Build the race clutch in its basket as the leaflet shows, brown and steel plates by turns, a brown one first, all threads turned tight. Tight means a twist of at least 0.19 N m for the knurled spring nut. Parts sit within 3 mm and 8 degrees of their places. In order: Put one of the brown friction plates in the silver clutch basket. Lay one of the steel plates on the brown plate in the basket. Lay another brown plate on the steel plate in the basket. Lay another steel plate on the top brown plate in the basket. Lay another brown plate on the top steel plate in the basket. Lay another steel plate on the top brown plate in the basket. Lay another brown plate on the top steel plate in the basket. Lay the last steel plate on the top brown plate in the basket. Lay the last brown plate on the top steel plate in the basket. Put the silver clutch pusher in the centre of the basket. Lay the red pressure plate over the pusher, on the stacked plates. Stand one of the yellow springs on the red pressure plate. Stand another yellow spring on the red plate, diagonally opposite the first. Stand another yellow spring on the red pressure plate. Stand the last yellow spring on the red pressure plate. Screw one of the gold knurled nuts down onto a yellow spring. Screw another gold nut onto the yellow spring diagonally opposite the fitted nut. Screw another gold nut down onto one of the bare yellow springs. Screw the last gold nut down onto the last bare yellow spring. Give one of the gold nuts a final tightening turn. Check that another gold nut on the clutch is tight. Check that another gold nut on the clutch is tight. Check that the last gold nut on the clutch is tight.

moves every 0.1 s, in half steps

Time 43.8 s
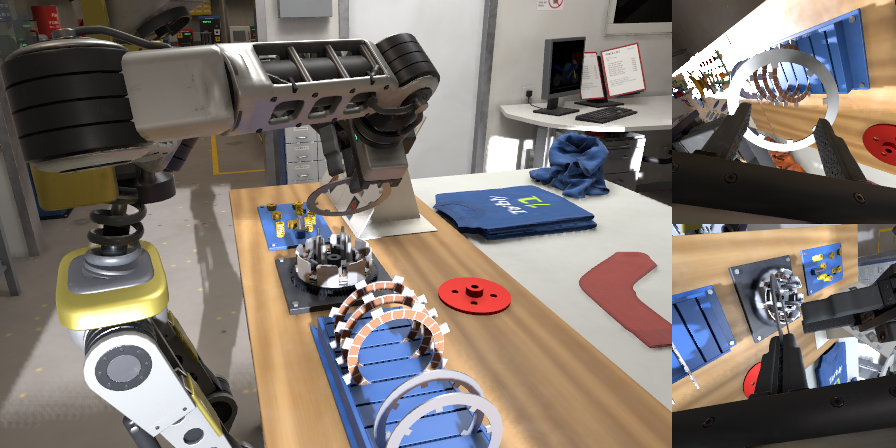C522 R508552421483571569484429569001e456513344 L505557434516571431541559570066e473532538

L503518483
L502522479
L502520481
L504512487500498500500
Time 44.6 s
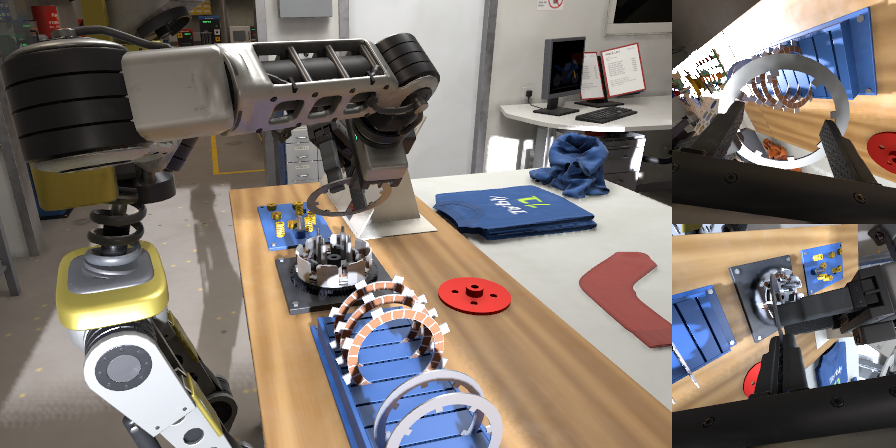C522 R508552421483571569484429569001e456513344 L506562429516571431540559570079e474534534

hold
R500500500500500500521
hold
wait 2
R500498498 L500500502
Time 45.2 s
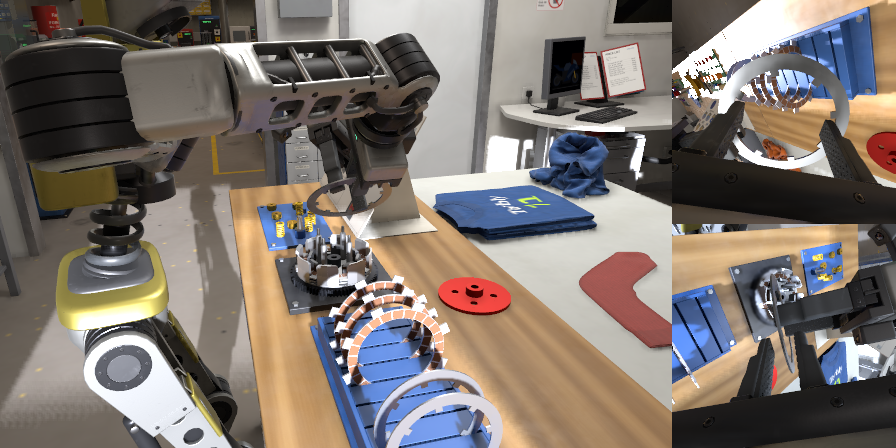C522 R508552421483571569484429569022e456513344 L506562429516571432540559571079e474534534

R500492492 L498506509504498501500
R503488485498500498500 L496514521511496504500
R507490476491500496500 L493526538520496508500
R510498469483500495500 L491536555529494511500
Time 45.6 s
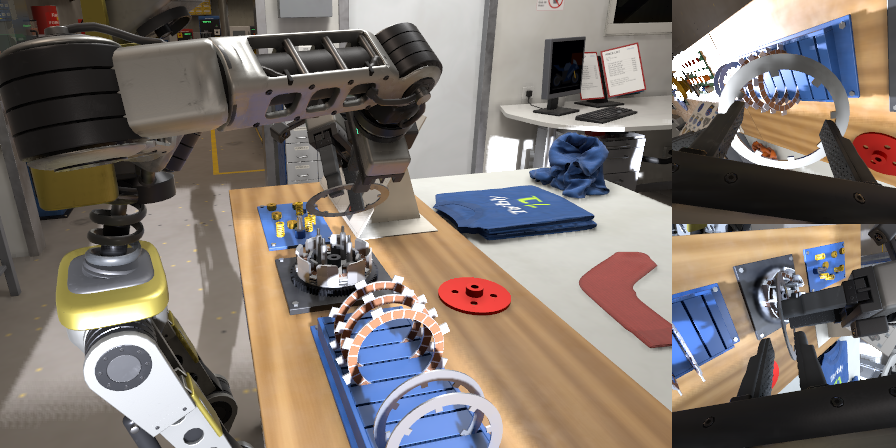C522 R508550418485573566483432571022e455513344 L505565434516577438536554576079e473532535

R511512471475500495500 L490542563533492512500
R509524476470500494500 L491544565535492511500
R508532478466500493500 L489544567535492511500
R508534478465500491500 L489542567535492511500
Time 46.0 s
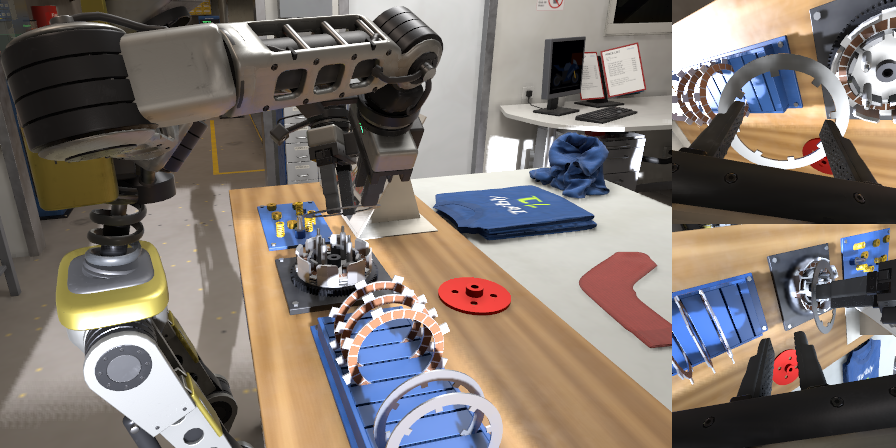C522 R511554412488586549480450584022e457511345 L503574448511591461527535589079e473528538

R508534480465500491500e511484506 L489544567537492513500
R508532478466500493500 L489544567537490513500
R508532478466502493500 L488542564533492512500
R508534480468500492500 L491538559531492510500
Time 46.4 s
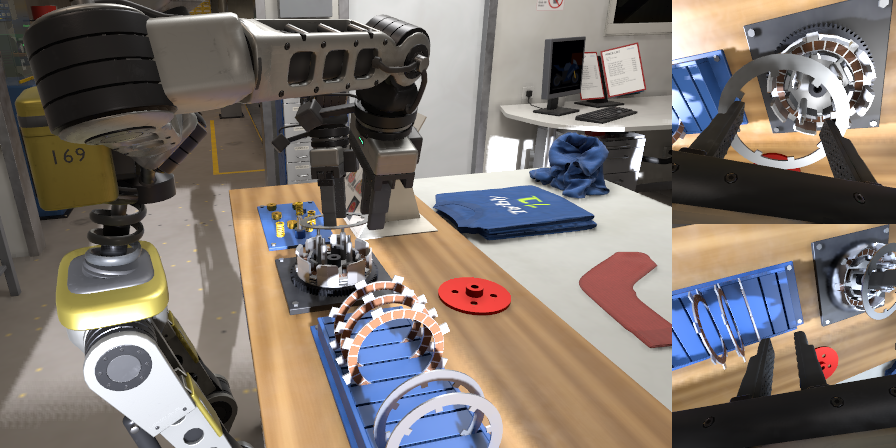C522 R512562407494597525479474594022e461508347 L500584462504599487519512597079e473525537

R508536480468500492500 L493528544524494507500
R508538480470500492500 L495518527515496505500
R505542485476500495500 L496508513509498502500
R502546491485500497500
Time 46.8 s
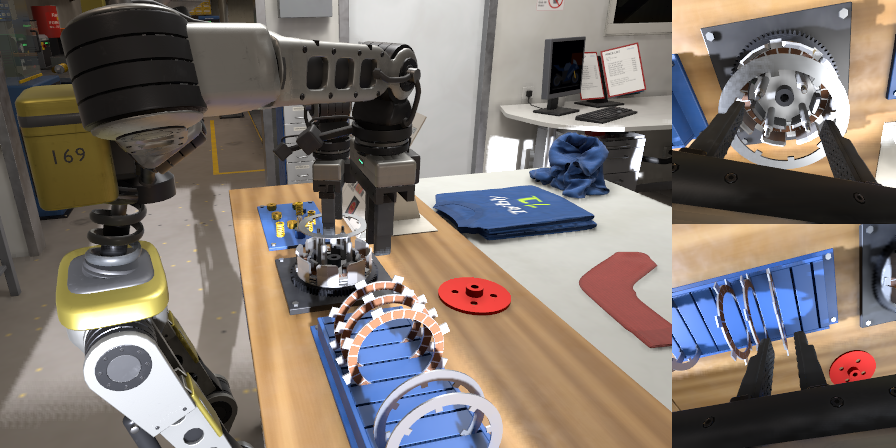C522 R514570403499600503478496597022e466509348 L499589469501600500515500599079e473525536

R501540496491500498500 L500500500
R500530498
hold
R500504500
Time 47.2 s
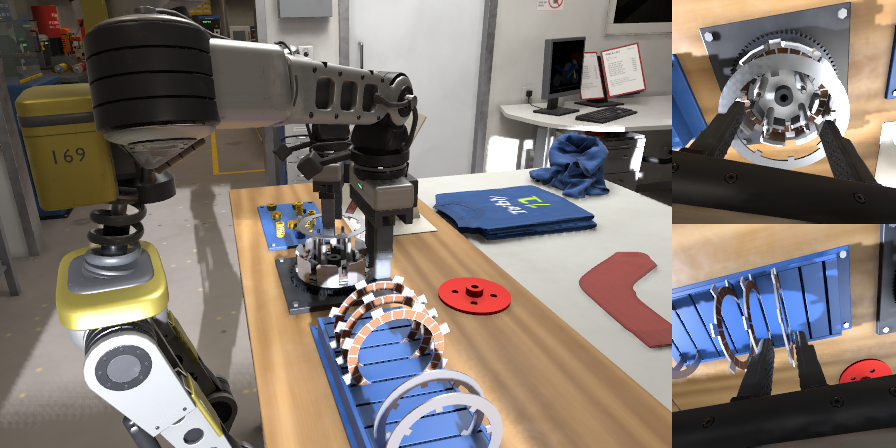C522 R514577403500600500477500597022e468510348 L499589469501600500515500599079e473525536

hold
hold
R500506500 L500508500
R502514500 L500520500500502500500
R502524502 L500536500
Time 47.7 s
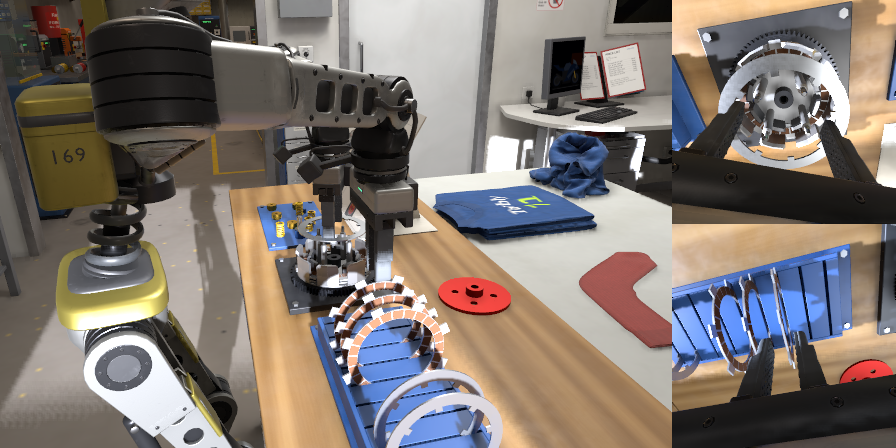C522 R514578403500600500477500597022e469511348 L499591469500600500516500599079e473526536

R502530502 L502546500500502500500
R502526500 L500544500
R502516500502500500500 L500538500
R500508500 L500526500
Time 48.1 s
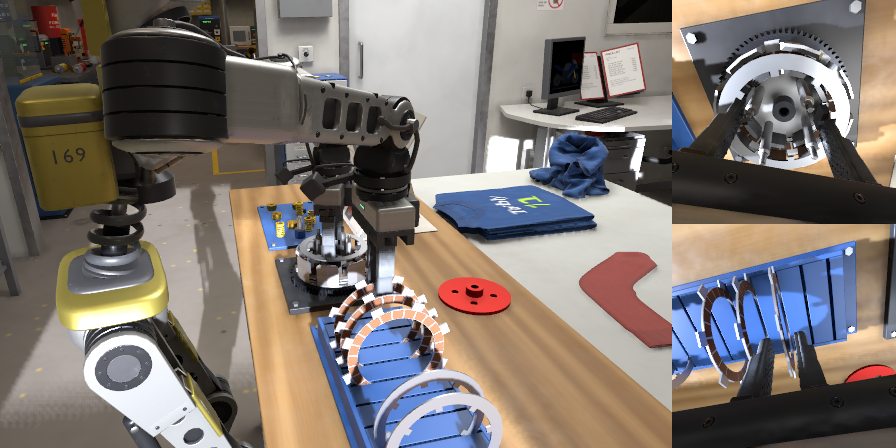C522 R515584403500600500478500597022e470512348 L499600469500600500517500599079e473531535

L500514500
hold
hold
R500500500500500500478 L500500500500500500495
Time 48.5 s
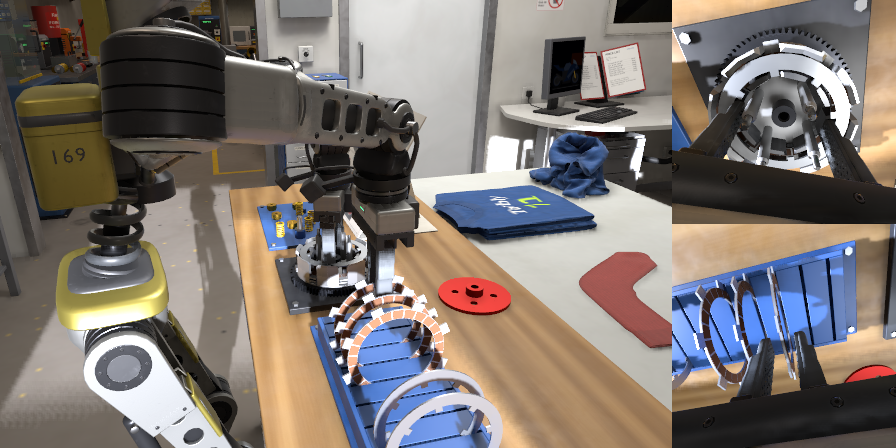C522 R515584403500600500478500597022e470512348 L499602469500600500517500599079e474532535

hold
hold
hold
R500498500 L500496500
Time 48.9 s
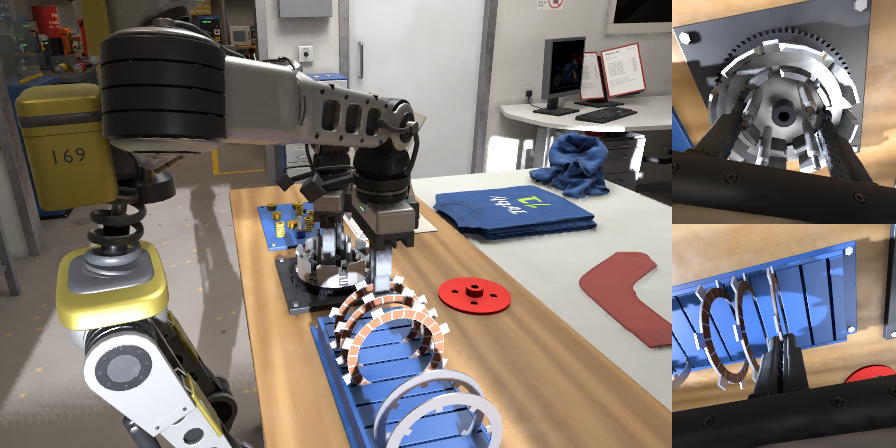C522 R515584403500600500478500597002e470512348 L499602469500600500517500599074e474532535

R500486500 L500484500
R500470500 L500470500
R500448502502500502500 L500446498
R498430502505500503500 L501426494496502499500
